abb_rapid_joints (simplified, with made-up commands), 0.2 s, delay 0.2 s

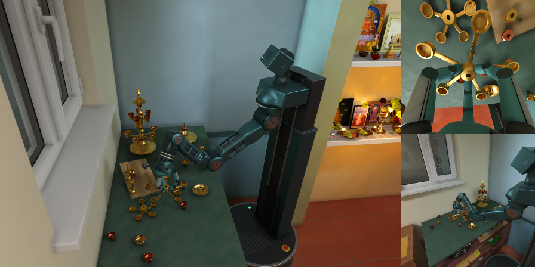R joints 4 51 87 23 -104 157, 626 3 112, 0 0 -100, -85 -53 0, 27, tips 0 -22 151, 19 11 151, -19 11 151. Torso joints 480. Base. Camera 980 967 1019, -41 -75 -51, -89 46 3
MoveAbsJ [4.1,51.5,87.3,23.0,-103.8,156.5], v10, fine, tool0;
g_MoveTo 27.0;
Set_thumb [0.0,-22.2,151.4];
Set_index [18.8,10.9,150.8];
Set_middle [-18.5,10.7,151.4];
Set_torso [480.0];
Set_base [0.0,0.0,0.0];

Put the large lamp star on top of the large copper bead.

MoveAbsJ [15.1,54.3,86.8,25.2,-106.5,155.5], v300, fine, tool0;
g_MoveTo 12.5;
Set_thumb [0.0,-9.1,145.4];
Set_index [3.0,1.0,142.3];
Set_middle [-1.4,0.4,141.7];
